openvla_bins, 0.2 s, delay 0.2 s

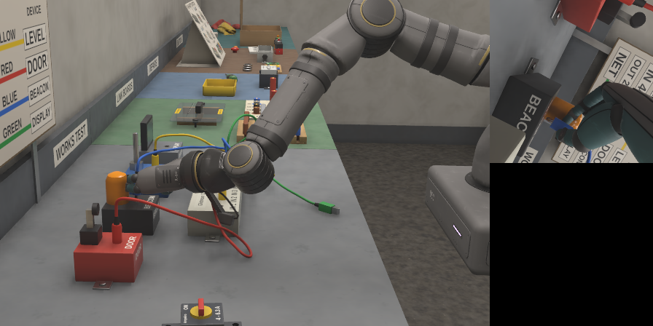R -177 37 1075, -49 8 87, -87 2 -49, 1, tips 13 30 104, 14 49 105, 6 38 53. Base. Camera 1290, 1 -96 -29

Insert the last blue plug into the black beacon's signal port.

128 131 129 128 128 128 0 128 128 128 128 128 128 128 128 128 128 128 128
